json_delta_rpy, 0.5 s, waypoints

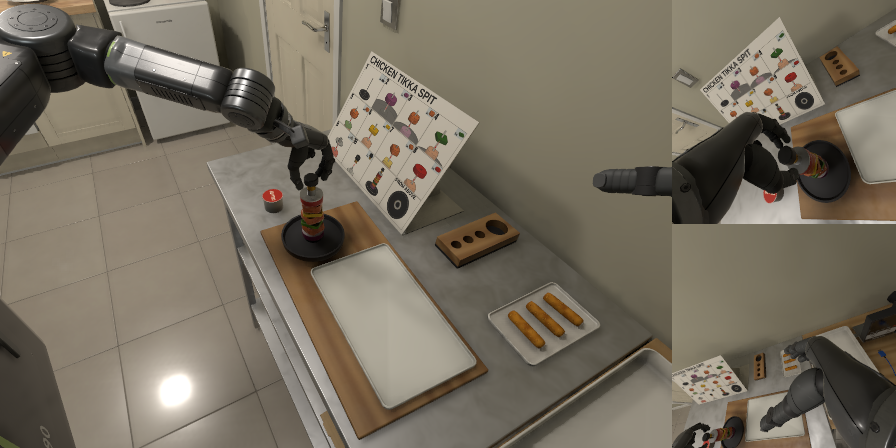R 505 -258 504, 28 77 -57, 81 -51 -29, 96, tips 15 -12 123, 21 106 124, 4 106 125, -13 107 122, -28 104 102. L 546 245 192, 0 0 -100, -100 -6 0, 40, tips 15 -19 124, 24 -74 125, 6 -74 125, -10 -40 66, -21 -39 59. Camera 189 -271 675, 45 55 -70, 78 -62 2

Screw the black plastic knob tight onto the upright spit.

{"right": {"position": {"x": 0.5, "y": -0.6, "z": -0.3}, "rotation": {"roll": 0.0, "pitch": -0.1, "yaw": 0.0}}, "left": {"position": {"x": 1.8, "y": -0.3, "z": 0.1}, "rotation": {"roll": -0.1, "pitch": -0.2, "yaw": 58.7}, "thumb": {"thumb_x": -0.1, "thumb_y": -0.1, "thumb_z": 0.0}, "index": {"index_x": -0.1, "index_y": 0.8, "index_z": 0.0}, "middle": {"middle_x": 0.0, "middle_y": 0.1, "middle_z": 0.0}, "ring": {"ring_x": 0.0, "ring_y": -0.1, "ring_z": 0.4}, "little": {"little_x": 0.0, "little_y": -0.6, "little_z": 0.3}}}
